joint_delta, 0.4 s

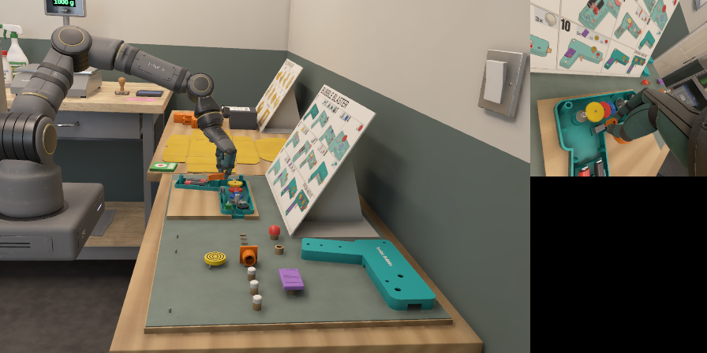R joints -83 47 -75 102 17 53 66, 479 118 71, -4 7 -100, 55 -83 -8, 2, tips 12 30 104, 13 50 105, 6 38 52. Torso joints 474. Base. Camera 451 -1063 442, 10 95 -30, 99 -9 5

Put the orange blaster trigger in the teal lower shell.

R536548502477521557582498t501514495i502486495m500499501 B500500500
